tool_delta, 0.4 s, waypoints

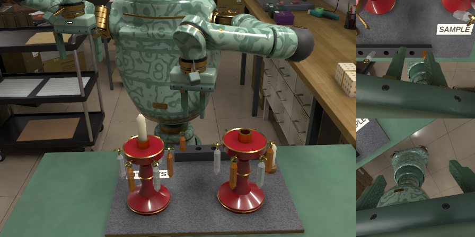R -300 348 996, 0 100 0, -96 0 29, 110. L 27 451 817, 1 100 -1, -97 1 23, 33. Base. Camera 670, -2 50 87, 100 3 0

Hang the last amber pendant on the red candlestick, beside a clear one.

R500500500500500500500 L425553579500499480500
